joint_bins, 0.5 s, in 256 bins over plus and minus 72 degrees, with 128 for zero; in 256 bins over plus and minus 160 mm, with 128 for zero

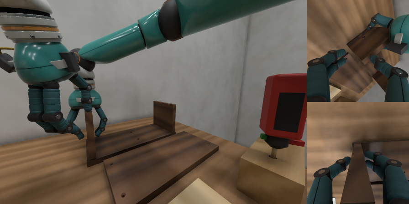R joints 124 40 -105 76 111 -69 147, 572 -59 51, -1 -1 -100, -1 -100 1, 30, tips 0 -24 146, 12 24 147, -12 23 147. L joints 143 45 -107 118 -95 49 71, 460 -39 140, 34 -24 -91, 74 -53 42, 54, tips 0 36 146, 12 -35 147, -12 -35 147. Torso joints 397. Base. Camera 174 -52 204, 82 -56 -14, -57 -83 0

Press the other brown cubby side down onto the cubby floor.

124 126 128 125 126 130 127 62 128 128 128 128 128 128 128 128 128 125 125 125 127 123 125 131 109 128 128 128 128 128 128 128 128 128 127 128 128 128
